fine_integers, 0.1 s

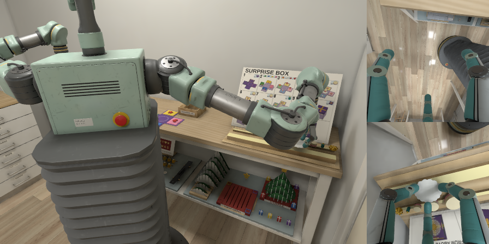R 33 -694 884, 1 -1 -100, 98 17 0, 47, tips 0 -30 147, 28 16 147, -28 16 147. L 438 265 1056, 0 0 -100, 0 -100 0, 142, tips 0 82 147, 71 -41 147, -71 -41 147. Base. Camera -653 -199 1342, 89 -6 -44, -9 -99 -4
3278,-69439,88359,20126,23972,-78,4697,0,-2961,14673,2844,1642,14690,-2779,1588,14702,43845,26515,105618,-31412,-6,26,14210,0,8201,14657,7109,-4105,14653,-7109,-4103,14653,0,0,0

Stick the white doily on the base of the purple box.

7215,-64458,88267,20150,23976,75,3191,0,-2574,14530,2329,1322,14547,-2260,1319,14554,43850,26496,105624,-31419,-4,25,14210,0,8202,14656,7109,-4105,14653,-7110,-4103,14653,-7,-1,1
